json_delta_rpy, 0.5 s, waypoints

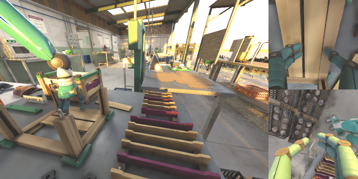R 300 -322 250, 0 1 -100, -89 46 0, 20, tips 0 -19 145, 12 18 146, -12 18 147. L 214 519 37, 0 0 -100, 82 57 0, 55, tips 0 37 145, 12 -36 146, -12 -36 146. Base. Head 46 24. Camera 172 66 316, 63 65 -41, 72 -70 0

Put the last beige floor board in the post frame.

{"right": {"thumb": {"thumb_x": 0.0, "thumb_y": 0.1, "thumb_z": 0.1}, "index": {"index_x": 0.0, "index_y": 0.1, "index_z": -0.1}, "middle": {"middle_x": 0.0, "middle_y": -0.1, "middle_z": -0.5}}, "left": {"position": {"x": 5.4, "y": 2.1, "z": 50.7}, "rotation": {"roll": 0.0, "pitch": 0.0, "yaw": -0.5}, "grip": 0.50, "thumb": {"thumb_x": 0.0, "thumb_y": 3.3, "thumb_z": -0.1}, "index": {"index_x": 0.0, "index_y": -4.0, "index_z": 0.0}, "middle": {"middle_x": 0.0, "middle_y": -4.0, "middle_z": 0.0}}}
